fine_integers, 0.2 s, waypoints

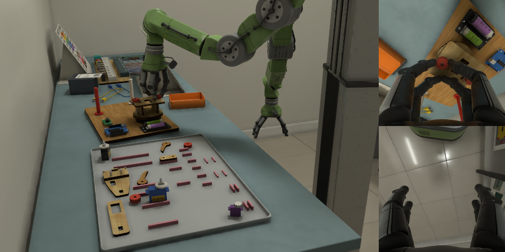R 70 -458 601, 0 0 -100, 99 13 0, 126, tips 18 -74 147, 18 74 147, -18 74 147, -18 -74 147. L 546 -53 924, 9 -4 -100, 51 86 1, 19, tips 19 17 147, 18 -17 147, -18 -7 143, -18 6 143. Base. Camera 314 1283 1314, 8 -93 -36, -100 -7 -3
7029,-45846,60084,-20693,-23621,-31,12610,1842,-7387,14666,1842,7370,14671,-1842,7370,14671,-1842,-7369,14672,54560,-5255,92369,7988,29398,-238,1871,1933,1750,14662,1842,-1721,14652,-1842,-672,14300,-1842,623,14323,0,0,0

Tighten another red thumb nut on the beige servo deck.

7049,-45837,60085,-20695,-23621,-28,12610,1842,-7381,14668,1842,7362,14675,-1842,7362,14675,-1842,-7362,14674,54646,-5352,92299,8760,29194,-265,344,1840,832,14353,1942,-421,14152,-1842,-472,14200,-1842,423,14223,6,-5,-1
